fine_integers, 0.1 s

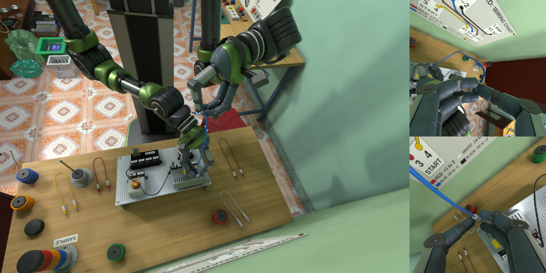R 529 195 222, 64 13 -75, -24 -90 -36, 7, tips 0 -13 145, 12 12 146, -12 11 147. L 495 172 486, 53 -52 -67, 16 -71 68, 0, tips 0 8 130, 12 -8 131, -12 -5 130. Base. Camera 733 119 801, -49 16 -86, 9 99 13
52933,19478,22203,-26640,5211,-9411,726,0,-1316,14505,1151,1173,14630,-1152,1066,14668,49472,17191,48614,23348,4601,6019,0,0,757,12985,1151,-802,13100,-1151,-511,12988,0,0,0

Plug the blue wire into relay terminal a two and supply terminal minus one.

52917,19481,22213,-26641,5209,-9408,0,0,-995,14505,1151,861,14631,-1151,566,14668,49472,17187,48617,23353,4597,6028,26,0,497,12851,1152,-331,12867,-1151,-524,12982,11,5,1
